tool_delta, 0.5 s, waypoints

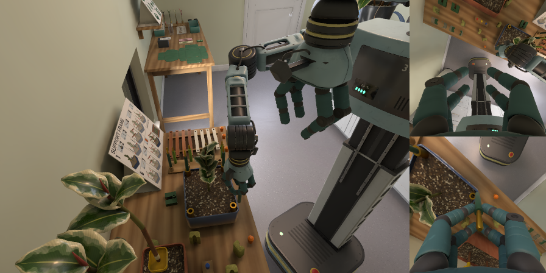R 72 602 440, 1 100 1, 73 1 -68, 8, tips 18 -11 130, 19 13 131, -19 6 128, -19 -5 128. L 160 240 312, 0 100 0, -49 0 87, 30, tips 19 23 131, 19 -23 131, -19 -23 131, -19 23 131. Base. Camera 834, -4 65 76, 100 6 0

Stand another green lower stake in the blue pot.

R487505504500498501492t500517492i500475486m500484491r500516491 L499501500500500500499t500500499i500500500m500500500r500500500 B500500500
